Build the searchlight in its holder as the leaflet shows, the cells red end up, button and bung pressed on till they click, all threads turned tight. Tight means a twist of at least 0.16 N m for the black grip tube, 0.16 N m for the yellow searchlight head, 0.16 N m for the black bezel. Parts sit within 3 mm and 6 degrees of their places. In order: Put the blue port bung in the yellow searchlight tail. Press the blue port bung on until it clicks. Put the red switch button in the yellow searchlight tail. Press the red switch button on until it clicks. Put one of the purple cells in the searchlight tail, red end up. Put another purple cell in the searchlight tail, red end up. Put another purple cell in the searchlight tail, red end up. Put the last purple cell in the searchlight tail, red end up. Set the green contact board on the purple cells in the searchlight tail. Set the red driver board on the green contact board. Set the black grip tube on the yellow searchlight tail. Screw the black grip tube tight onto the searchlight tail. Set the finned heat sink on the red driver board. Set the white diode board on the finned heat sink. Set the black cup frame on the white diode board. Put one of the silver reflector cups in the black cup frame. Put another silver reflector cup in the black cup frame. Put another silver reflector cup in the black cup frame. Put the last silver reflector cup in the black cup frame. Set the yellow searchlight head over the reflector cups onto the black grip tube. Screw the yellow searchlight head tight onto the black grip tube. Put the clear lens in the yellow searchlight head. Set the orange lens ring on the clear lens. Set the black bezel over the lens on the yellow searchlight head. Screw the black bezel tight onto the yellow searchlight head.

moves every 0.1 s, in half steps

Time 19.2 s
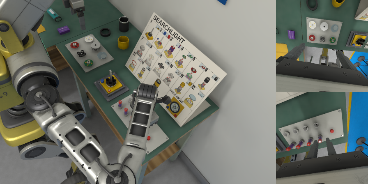C555 R518698343500600500556500417027e495637275 L443664454500600500550500413110e387621498

R540532456500492500500
R521542475
R509534491
R504522497
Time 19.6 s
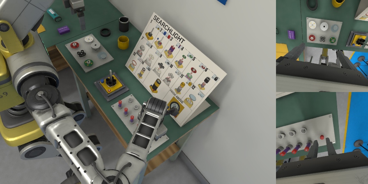C555 R524705336500600500559500419027e492638272 L443664454500600500550500413110e387621498

R500510500
hold
hold
hold
hold
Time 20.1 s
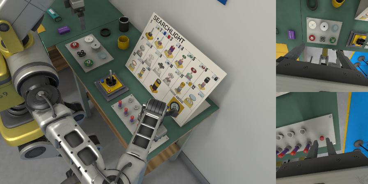C555 R524707336500600500559500419027e492638272 L443664454500600500550500413110e387621498

R501512503
R501524503
R502524501
R500518500
